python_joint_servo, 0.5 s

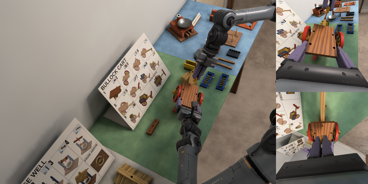R joints 44 54 -50 118 -68 -11 16, 445 -142 207, 20 53 -82, -81 -39 -45, 10. L joints 45 46 -92 111 3 -10 -154, 432 -20 140, 42 -82 -38, -89 -28 -37, 84. Torso joints 573. Base. Camera 141 681 1234, 39 -48 -79, -85 -51 -12
right.servo_j([0.772, 0.947, -0.876, 2.062, -1.184, -0.193, 0.276])
right.gripper.move(0.010)
left.servo_j([0.780, 0.795, -1.598, 1.936, 0.060, -0.173, -2.684])
left.gripper.move(0.084)
torso.move(0.573)
base.move(0.000, 0.000, 0.000)

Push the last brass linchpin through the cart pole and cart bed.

right.servo_j([0.728, 0.924, -0.876, 1.949, -1.142, -0.131, 0.305])
right.gripper.move(0.000)
left.servo_j([0.777, 0.795, -1.598, 1.934, 0.065, -0.167, -2.686])
left.gripper.move(0.074)
